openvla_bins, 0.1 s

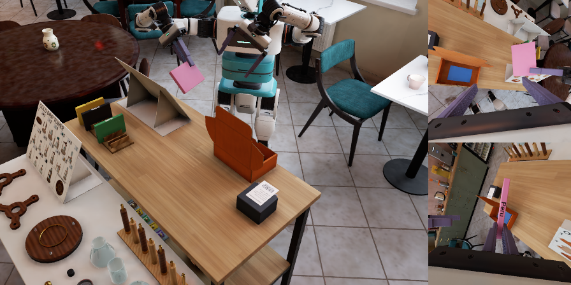R -105 -332 1551, 50 86 7, -65 31 70, 14. L 80 -317 1452, -49 60 63, -76 -64 1, 128. Base. Camera 1943, 1 -77 -64

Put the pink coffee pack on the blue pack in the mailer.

151 128 124 121 130 119 0 128 128 128 128 128 128 255 128 128 128
